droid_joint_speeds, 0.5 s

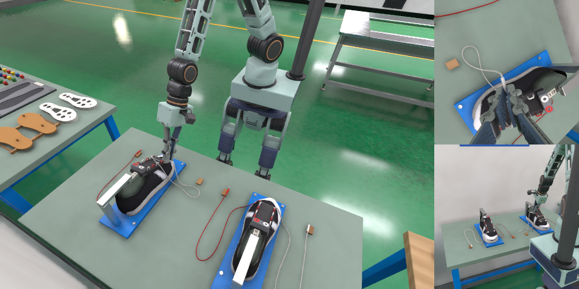R joints 33 27 15 122 -4 8 -96, 526 -146 159, 42 -4 -91, 89 -19 42, 4. Torso joints 431. Base. Camera 892 206 698, -64 -30 -71, -44 90 2

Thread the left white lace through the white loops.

[0.54, 0.28, 0.33, -0.19, -0.23, 0.01, -0.43, 1.00, 0.000, 0.000, 0.000, 0.000]
